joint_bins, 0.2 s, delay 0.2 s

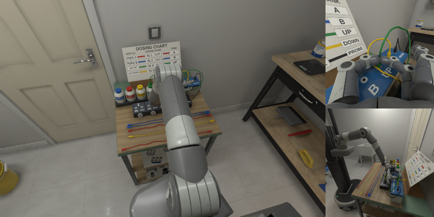R joints 19 71 5 82 78 -85 90, 742 -407 916, 39 -91 -9, -92 -39 0, 0, tips 0 -12 160, 30 96 176, 0 9 162, -30 96 176. Torso joints 800. Base. Head -28 50. Camera 9 120 1665, 57 -29 -77, -46 -89 0

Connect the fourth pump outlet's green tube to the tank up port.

127 127 128 129 129 127 128 29 128 126 128 128 132 125 128 131 129 128 135 122 128 128 128 128 128 128
